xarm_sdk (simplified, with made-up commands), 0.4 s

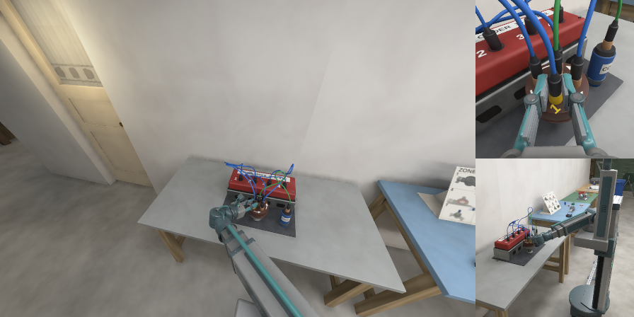R 557 239 179, 73 -61 -31, -64 -77 0, 18. Base. Camera 38 191 901, 76 19 -62, 25 -97 0
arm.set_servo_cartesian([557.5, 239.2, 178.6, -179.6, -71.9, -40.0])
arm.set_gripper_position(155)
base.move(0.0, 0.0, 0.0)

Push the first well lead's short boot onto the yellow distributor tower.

arm.set_servo_cartesian([557.6, 239.1, 179.6, -179.5, -71.4, -40.1])
arm.set_gripper_position(245)
